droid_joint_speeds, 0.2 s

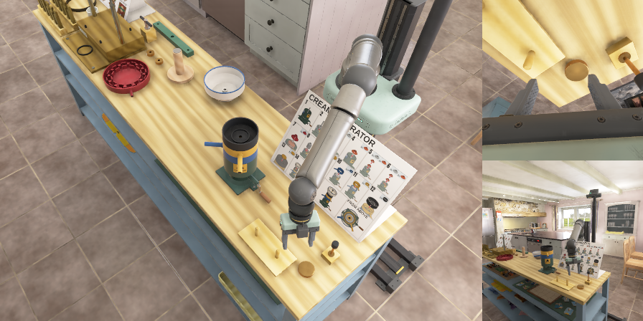R joints -33 63 -14 59 27 49 133, 681 347 905, 13 21 -97, -85 52 0, 71. Torso joints 578. Base. Camera 1159 660 2049, -38 -47 -80, -78 62 0

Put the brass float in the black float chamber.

[-0.12, 0.42, 0.06, -0.45, 0.05, -0.11, 0.12, 0.36, 0.000, 0.000, 0.000, 0.00]
